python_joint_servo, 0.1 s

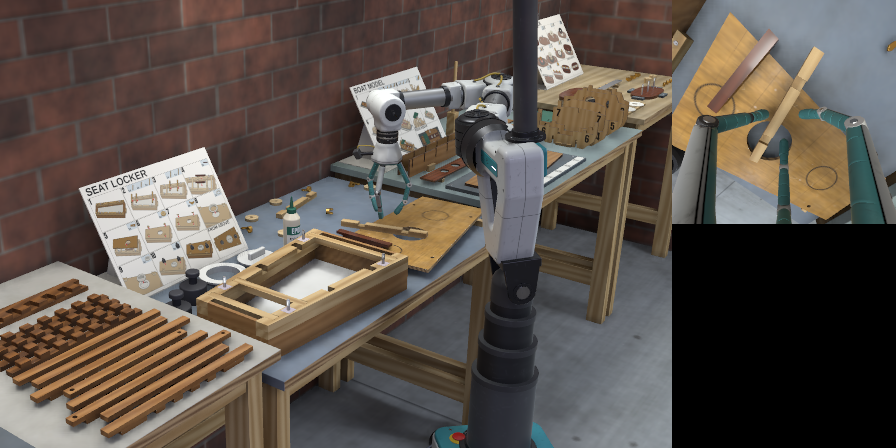R joints 90 121 -85 132 -88 89 -49, 220 -454 86, 0 0 -100, -49 -87 0, 52, tips 0 -33 199, 28 16 199, -28 16 199. Torso joints 283. Base. Camera 700 1793 971, -14 -92 -37, -99 15 1
arm.servo_j([1.571, 2.111, -1.485, 2.302, -1.540, 1.547, -0.861])
arm.gripper.move(0.052)
arm.move_thumb(0.000, -0.033, 0.199)
arm.move_index(0.028, 0.016, 0.199)
arm.move_middle(-0.028, 0.016, 0.199)
torso.move(0.283)
base.move(0.000, 0.000, 0.000)

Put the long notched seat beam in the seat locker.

arm.servo_j([1.569, 2.110, -1.492, 2.303, -1.544, 1.541, -0.864])
arm.move_middle(-0.027, 0.016, 0.199)
